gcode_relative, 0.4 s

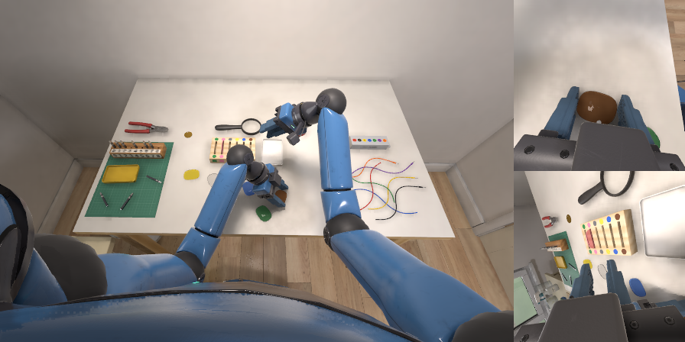R 599 57 961, 10 71 -70, 5 -70 -71, 22. L 451 -18 818, -3 -59 -80, -100 6 0, 55. Camera 97 11 1538, 52 8 -85, 16 -99 0

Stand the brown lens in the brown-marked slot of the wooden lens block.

T1 G91 G1 X-13.1 Y-11.0 Z-1.0 A2.9 B0.0 C-1.4 S21.6
T2 G91 G1 X10.5 Y11.0 Z35.7 A-2.8 B0.1 C1.3 S51.9
